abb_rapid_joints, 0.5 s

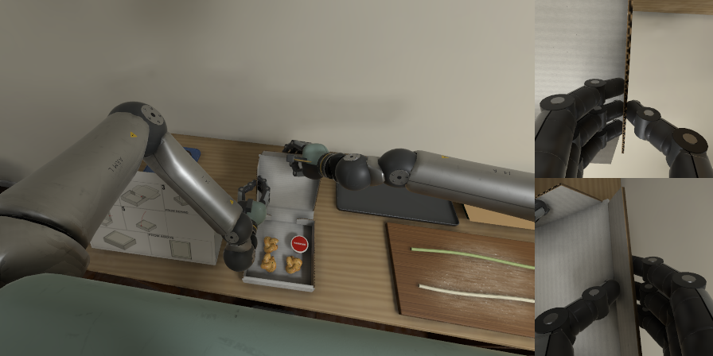R joints 73 44 -96 119 -20 -37 119, 574 3 243, 61 55 -56, 68 -1 73, 0, tips 0 -12 143, 23 8 147, 0 4 145, -23 0 143. L joints 79 14 -141 115 -35 -111 81, 510 101 158, 99 0 -16, 1 100 3, 0, tips 0 9 145, 23 -7 146, 0 -6 146, -23 -5 146. Torso joints 931. Base. Head 9 54. Camera 127 10 747, 57 9 -82, 15 -99 0
T_ROB_R: MoveAbsJ [73.2,44.3,-95.5,119.1,-19.6,-36.6,118.6], vmax, fine, tool0;
T_ROB_R: g_MoveTo 0.0;
T_ROB_R: Set_thumb [0.0,-11.9,143.1];
T_ROB_R: Set_index [23.0,7.5,146.9];
T_ROB_R: Set_middle [0.0,3.7,145.2];
T_ROB_R: Set_ring [-23.0,0.2,143.4];
T_ROB_L: MoveAbsJ [79.0,13.5,-140.6,114.9,-34.7,-111.2,81.0], vmax, fine, tool0;
T_ROB_L: g_MoveTo 0.0;
T_ROB_L: Set_thumb [0.0,8.7,144.7];
T_ROB_L: Set_index [23.0,-6.8,145.7];
T_ROB_L: Set_middle [0.0,-5.7,146.2];
T_ROB_L: Set_ring [-23.0,-4.8,146.1];
Set_torso [930.7];
Set_base [0.0,0.0,0.0];
Set_head [8.6,54.4];

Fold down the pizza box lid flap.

T_ROB_R: MoveAbsJ [46.9,42.4,-97.1,116.8,38.4,-31.1,51.4], vmax, fine, tool0;
T_ROB_R: Set_thumb [0.0,8.1,133.1];
T_ROB_R: Set_index [23.0,-9.9,138.6];
T_ROB_R: Set_middle [0.0,-7.8,139.2];
T_ROB_R: Set_ring [-23.0,-5.1,140.7];
T_ROB_L: MoveAbsJ [79.1,13.5,-140.6,114.6,-34.7,-111.2,81.1], vmax, fine, tool0;
T_ROB_L: Set_thumb [0.0,-15.7,131.5];
T_ROB_L: Set_index [23.0,6.6,139.3];
T_ROB_L: Set_middle [0.0,15.0,134.4];
T_ROB_L: Set_ring [-23.0,15.3,134.7];
Set_base [0.0,0.1,0.0];
